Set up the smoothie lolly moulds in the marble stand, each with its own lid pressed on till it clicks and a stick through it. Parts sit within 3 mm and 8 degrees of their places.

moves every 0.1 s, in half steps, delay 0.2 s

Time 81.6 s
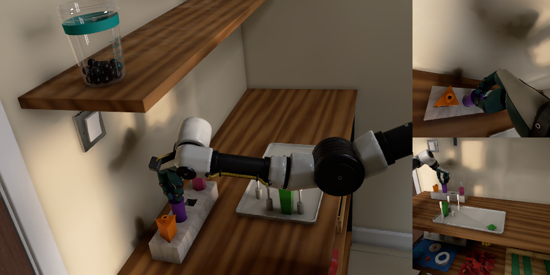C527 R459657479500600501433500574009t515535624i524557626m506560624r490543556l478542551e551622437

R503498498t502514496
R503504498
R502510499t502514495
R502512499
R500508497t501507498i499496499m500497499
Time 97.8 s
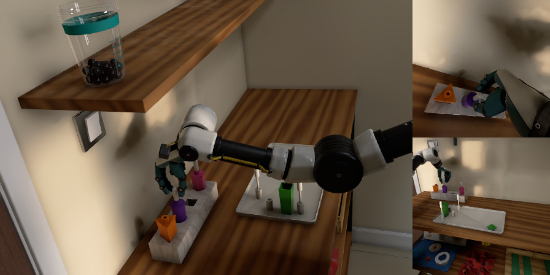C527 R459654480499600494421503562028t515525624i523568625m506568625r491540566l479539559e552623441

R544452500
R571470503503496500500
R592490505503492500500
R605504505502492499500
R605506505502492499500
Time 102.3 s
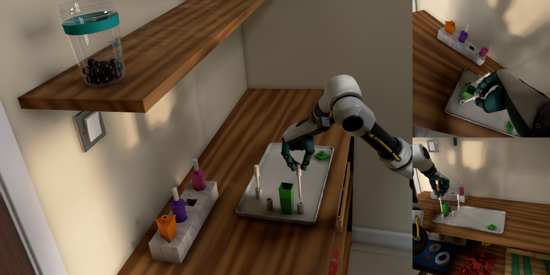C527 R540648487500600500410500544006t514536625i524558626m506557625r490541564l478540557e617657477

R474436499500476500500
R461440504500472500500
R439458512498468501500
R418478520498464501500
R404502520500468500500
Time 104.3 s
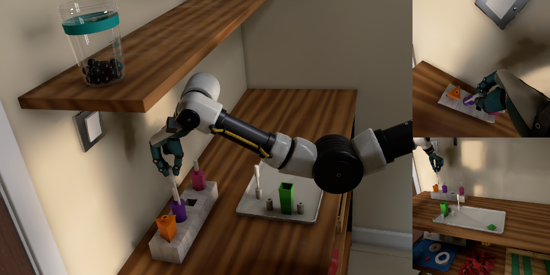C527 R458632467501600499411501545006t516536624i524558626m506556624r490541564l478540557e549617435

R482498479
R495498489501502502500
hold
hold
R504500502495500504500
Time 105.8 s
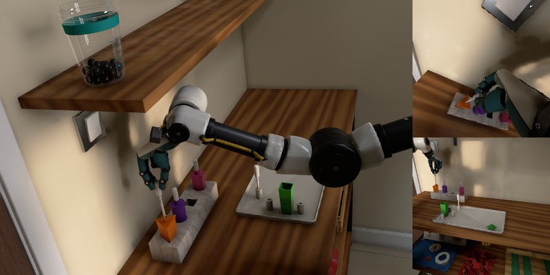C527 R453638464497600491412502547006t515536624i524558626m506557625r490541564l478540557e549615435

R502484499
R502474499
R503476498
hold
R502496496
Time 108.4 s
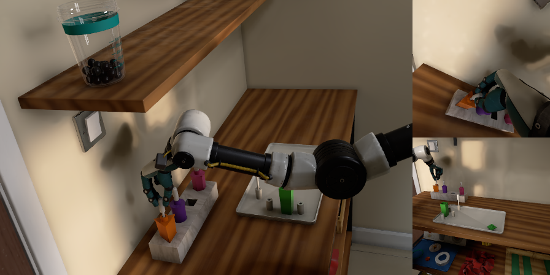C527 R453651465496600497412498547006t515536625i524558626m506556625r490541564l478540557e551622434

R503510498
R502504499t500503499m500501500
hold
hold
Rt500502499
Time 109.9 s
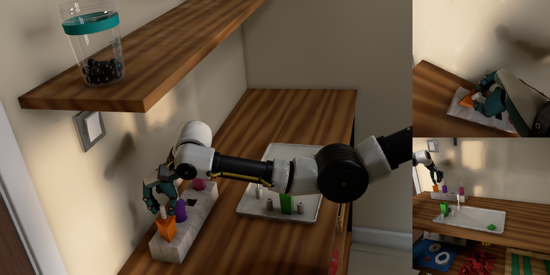C527 R453657465496600497412498547027t515525625i524568626m506567625r490541566l478540559e552624434

Rl500499501
Rr500499500
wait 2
R502476496t500491500i500510500m500510501
R505456496
R516434501m500509500
R533432508502500499500
R562454517502498499500
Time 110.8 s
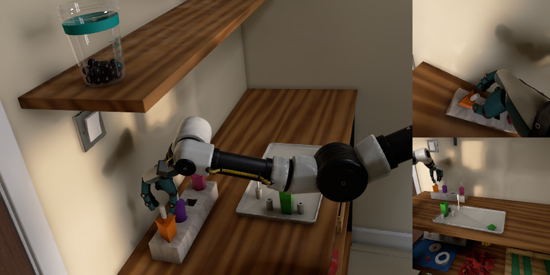C527 R453653465496600497412498547040t515519625i524575626m506575626r490540566l478539560e551623433

R589488524502496499500t500499500
R604510528500496497500
R608514530502496496500
R606514530502496496500
R607516529502496496500
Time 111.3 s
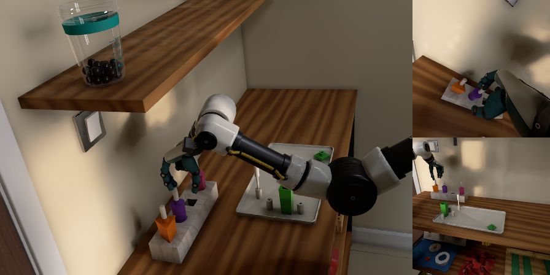C527 R470645470496600498411498546047t515516625i524578626m506578625r490540566l478539560e558635435

R606516527500496497500
R606516527500496497500
R606514530500496497500
R607516531502496496500
R607516531500496497500
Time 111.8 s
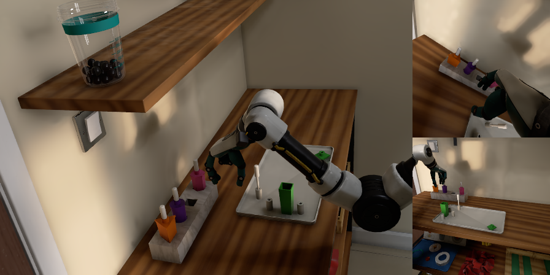C527 R496649478498600499410498543047t515516625i524578626m506578625r490540566l478539560e574652441

R607516529500496497500
R600520526500496497500
R588526523500496497500
R561532515
R531532505
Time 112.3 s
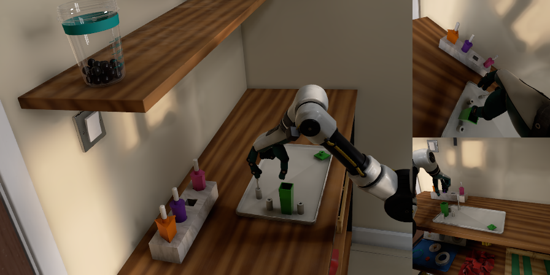C527 R526655488499600501408499539047t515516625i524578626m506578625r490540566l478539560e607662465

R509520499
hold
hold
R499498498
hold
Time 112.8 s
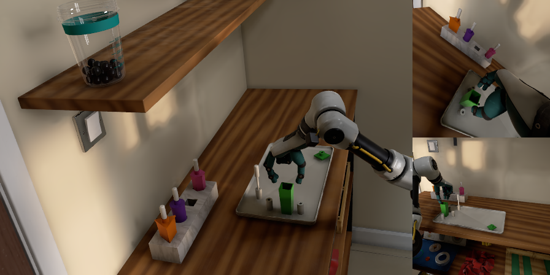C527 R532661489500600500408500539047t515516625i524578626m506578625r490540566l478539560e616662469

hold
hold
R498498497
hold
hold
hold
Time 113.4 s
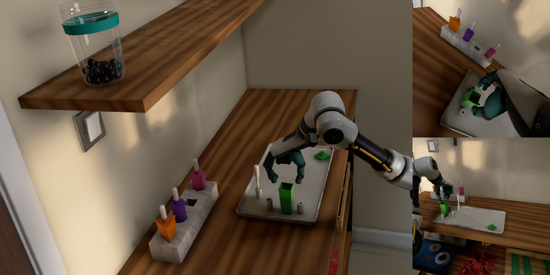C527 R531661489500600500408500539047t515516625i524578626m506578625r490540566l478539560e616662468

R500508497500498500500
R500518497
R500526497
R500528497t500506500i500494500m500495500
R499526498
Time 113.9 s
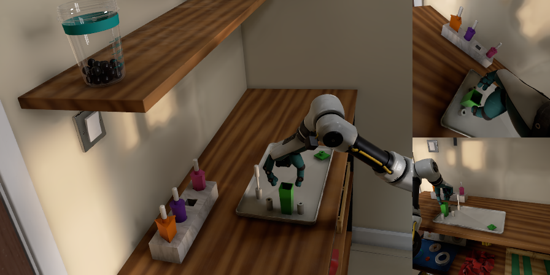C527 R531665489500600500408500538047t515516625i524578626m506578625r490540566l478539560e617663467

R500522497i500494500m500495500
R500512497t500505500i499494500m500495500
R500504497t500505500i500494500m500495500
Rt500505500i500494500m500495500
Rt500501500i500499500m500495500
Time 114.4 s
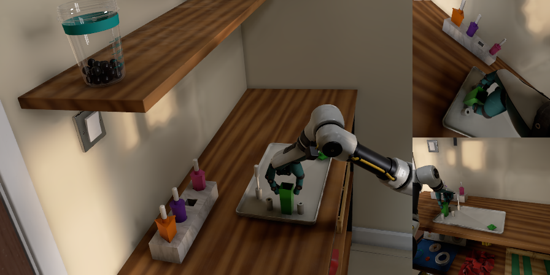C527 R531670489500600500408500538033t515523625i524569626m506571625r490540566l478539560e620664465

Rm500498500
R500496497t500507498i499496499m500499499l501500499
R499482498t501512497i499494498m500498498r500501498l501501498
R499468498t501515496i499492498m500496498r500500497l501500497
R499460498t501513497m500495498l501500497
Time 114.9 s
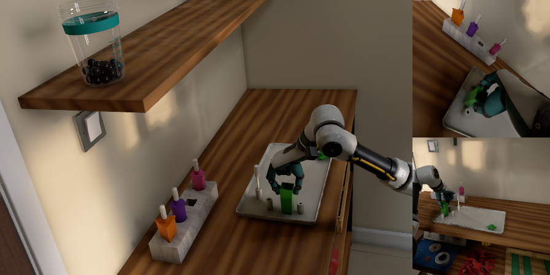C527 R531669489500600500408500538029t515524625i524568626m506568625r490540566l479539559e620664465

R500464497r500500497l501500497
R500476497r500500497
R500488497l500500498
Rr500500497l500500498
hold
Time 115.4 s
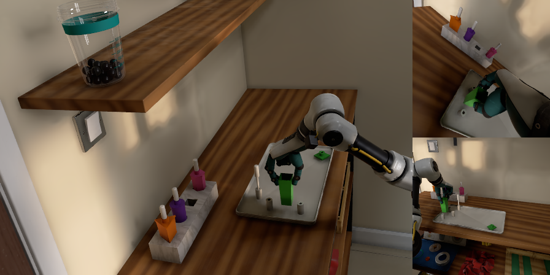C527 R531662489500600500408500538027t514526624i524567626m507569625r490540561l479539555e616662468

R499494498r500501497l500501498
R492486499
R478476501
R451474504t502512498r500501499l500501499
R426478507
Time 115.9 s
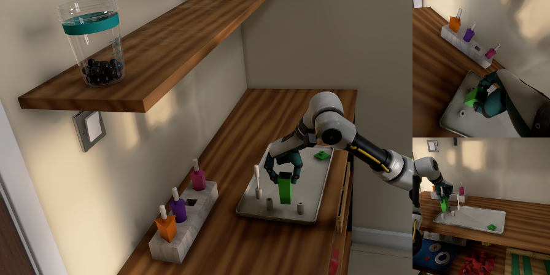C527 R529660490500600500407500538027t514526624i524567626m507569625r490541558l479540552e613662468

R406484506
R401488507500500500500t502512497r500501499l500501499
R398490510
R399488511
R399488511501502502500r499501499
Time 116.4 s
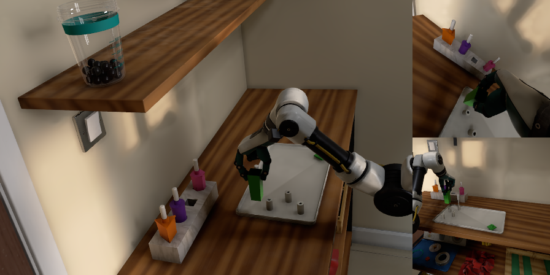C527 R506657492501600499407501538027t515525625i524567626m507568625r490542557l478542551e587656458

R399488511500502503500
R399488511
R401488510
R408490510
R415492509
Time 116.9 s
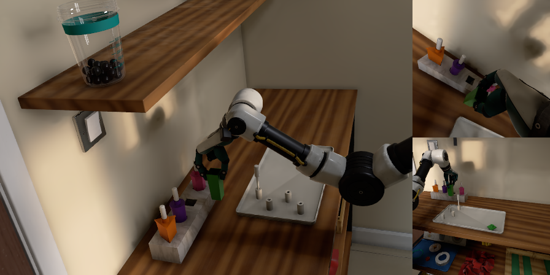C527 R483655495500600498408501538028t515525624i524567626m507568625r490543556l478542551e570644455

R437498506
R460502502
R483502500
hold
hold
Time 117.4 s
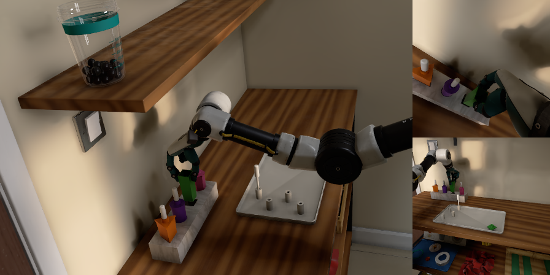C527 R465655496500600499408501538028t515525624i524567626m507568625r489543556l478542551e557626453

hold
hold
hold
R502510499
R501524502498498501500
R503536500
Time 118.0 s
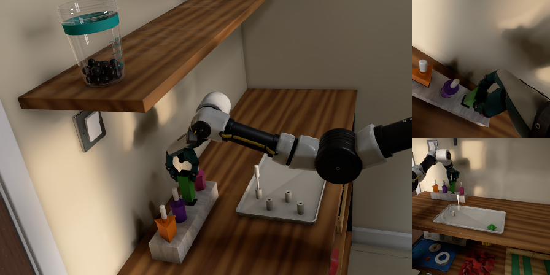C527 R465655496499600499408500539027t515525624i524567626m507568625r489543556l478542551e557626453

R503538500500498500500
R502534496
R502526496
R502520496
R503516498
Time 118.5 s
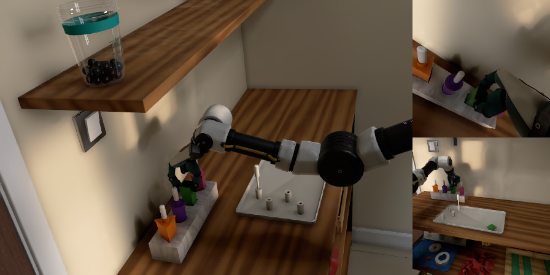C527 R465665497500600498407500537027t515525624i524567626m507568625r489543556l478542551e558629453

R502508499
hold
hold
Rt501509498i500494499m499496499
Rt500503500i500498500m500499500
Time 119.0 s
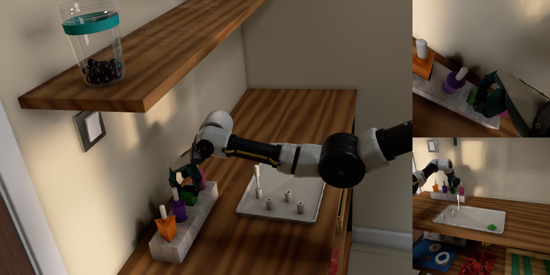C527 R465668497499600498407500537028t515525624i524567626m506568625r489543556l478542551e559629453

Rt500499500i500501500m500501500
Rt500497500i499503500m500503500
Rt500495500i500505500m500505500
Rt500491499i500511499m500510500r500500503l501498503
Rt500493500i500508500m500506501r500499504l500499503
Rt500496500r500498507l501498505
Rr500499504l500499503
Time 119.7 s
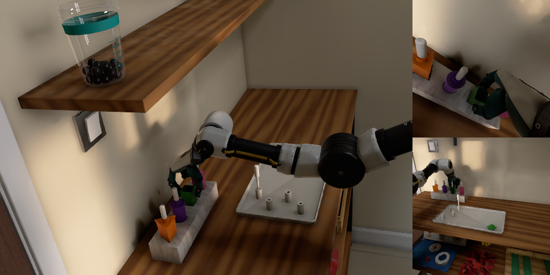C527 R465668497500600498407500537046t515516624i524577625m506577625r490542558l478541553e559629453

R502496496r500501504l500500502
Rm500501500r500500502l501499503
Rr500500502
Rl501499503
Rr500500501
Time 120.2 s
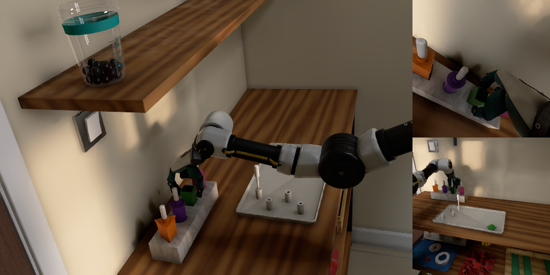C527 R465668497500600498407500537048t515515624i524578626m506578626r490541564l478539557e559629453

Rr500499501
hold
Rr500499501
hold
R503494498
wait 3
R503476498t500505500i500494500m500494500
R502450496
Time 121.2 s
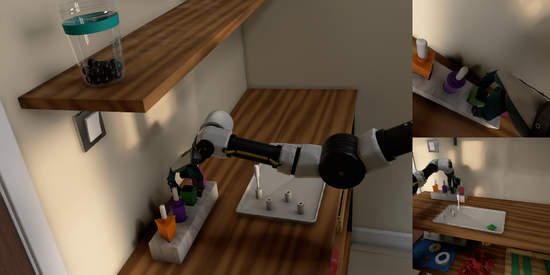C527 R465668497500600498407500537048t515515624i524578626m506578626r490540566l479539560e559630453

R500420497t500505500i500494500m500494500
R506406498t500505500i500496500m500496500
R530412508500494500500t500503499i500497499m500498499
R559434517500486500500t500502500i500499500m500499500
R586472527499478498500
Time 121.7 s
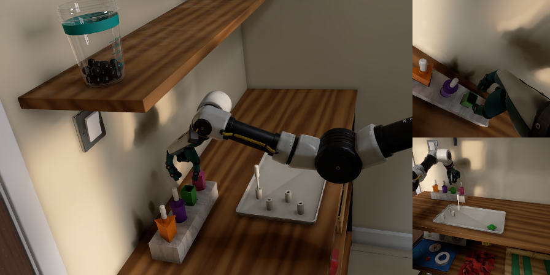C527 R466652497499600498407500537034t515522625i524571626m506571626r490540566l479539560e557626454

R601498530499470498500
R609514535500468500500
R612516535500468500500
R611518533499468498500
R610518536499468498500
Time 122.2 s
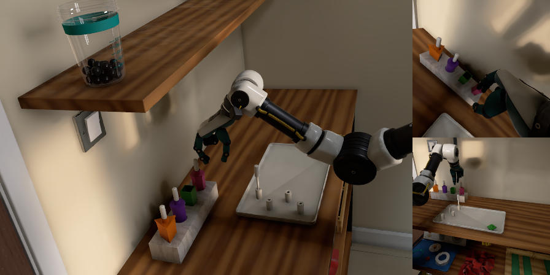C527 R492649506499600499401499513033t515523624i524571626m506571626r490540566l479539560e576640470

R607518539500468500500
R608518543500468500500
R607520546499468498500
R602518549499470498500
R602518555500470500500
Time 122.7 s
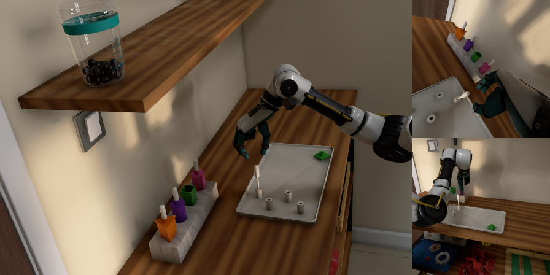C527 R519654518500600500401500485033t515523625i524570626m506570626r490540566l479539560e609639493

R598516557498470501500
R598516560497470500500
R596516564500470500500
R593514566500470500500
R591514567500470500500
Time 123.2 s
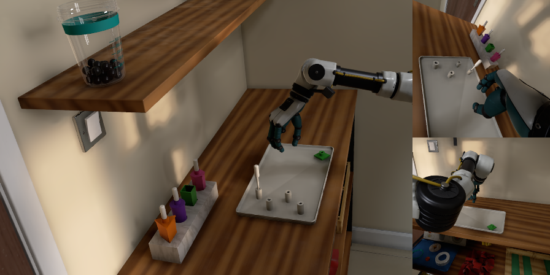C527 R541659531500600499408500461033t515523625i524570626m506570626r490540566l479539560e632620506

R590516566500468500500
R587520563500468500500
R575532552500474500500
R560542538502482499500
R536546519500490497500
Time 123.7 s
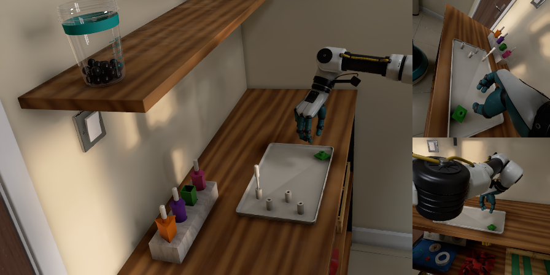C527 R564664550499600500422499438033t515523625i524570626m506570626r490540566l479539560e636610509

R515542504
R502526496
hold
hold
hold
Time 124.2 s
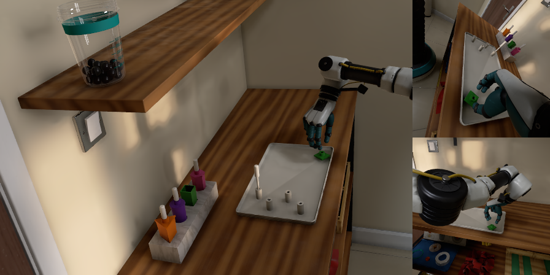C527 R570674554500600500425500433033t515523625i524570626m506570626r490540566l479539560e630617507

R501510494
R501526494t500505500i500494500m500494500
R500532493
R499528496t500505500i500493500m500494500
R499514496t500505500i500493500m500494500
R501504494t500505500i500493500m500494500
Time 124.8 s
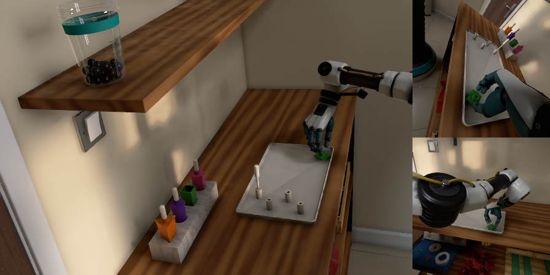C527 R570679554500600500425500433025t515526625i524566626m506566626r490540566l479539560e629620507

Ri500493500m500494500
Rt500505500i500493500m500494500
Rt500500499i500498499m500494499
Rt500505499i499496499m500498499
Rt501512496i498494497m500496497r500501498l500501498
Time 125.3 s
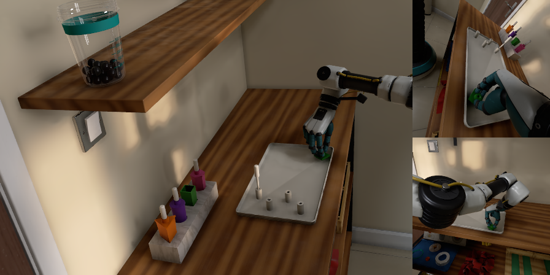C527 R570682554500600500425500433012t515531625i524558627m506558626r490540566l479539560e628621506

R502492496t502518494i498492497m499495496r500500497l501500497
R502480496t501514496i499493497m499495497
R502466496r500500497l501501497
R501460494m500494498r500500497l501500497
R501462494
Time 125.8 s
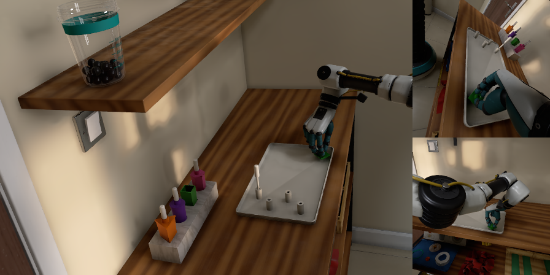C527 R570680554500600500425500433008t516533624i524556626m506557625r490540563l479539557e629620507

R502476496r500500497l500500498
Rt500513496i498493498l500500498
Rm500493497r500501497
Rl500501498
Rt501514496i498492497r500501498
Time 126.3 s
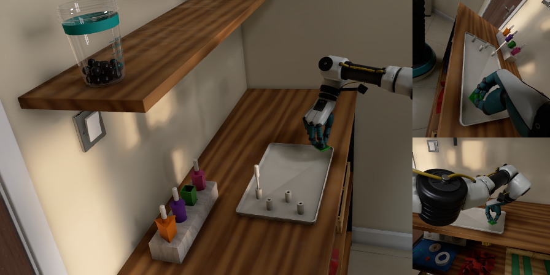C527 R570674554500600500425500433008t515533624i525556626m506557625r490540559l479540553e631617508

hold
R501496494r500501499l500501499
Rt501515495
Rm500492496r500501499
Rt501516495r499501499l500501500
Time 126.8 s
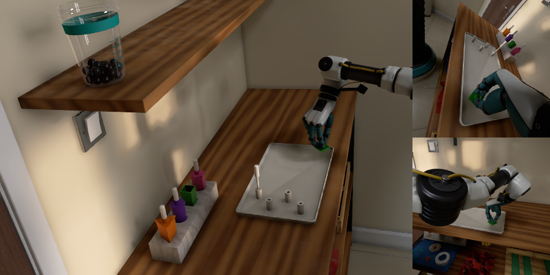C527 R570674554500600500425500433008t515533624i525555626m506557625r490541557l478541551e631617508

Ri497492497r499502499
Rt501516494m499492496
R501486494
R497468492
R482454486503502500500
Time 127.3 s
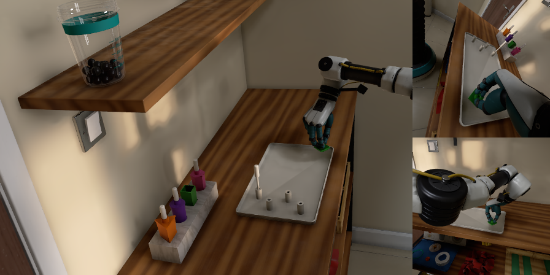C527 R570674554500600500425500433008t515533624i524556626m506557625r490543556l478542551e631617508

R458452473501506502500
R436460460500514500500
R418470451500522500500
R408478448500524500500
R404480446498524501500
